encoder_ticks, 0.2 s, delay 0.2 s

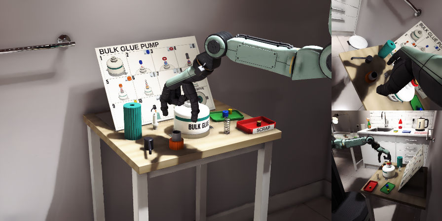R joints -24 -7 103 0 -59 0, 484 205 104, 0 0 -100, 91 42 0, 58, tips 20 4 149, 20 109 150, 8 53 90, -14 49 79. Torso joints 768. Camera -647 963 607, 80 -50 -34, -53 -85 -1
1771,1966,3225,2051,1375,2044,58,20,4,149,20,109,150,8,53,90,-14,49,79,768

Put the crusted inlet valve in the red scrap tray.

1799,1971,3239,2077,1355,2001,35,20,20,149,20,94,150,8,53,91,-14,49,79,768
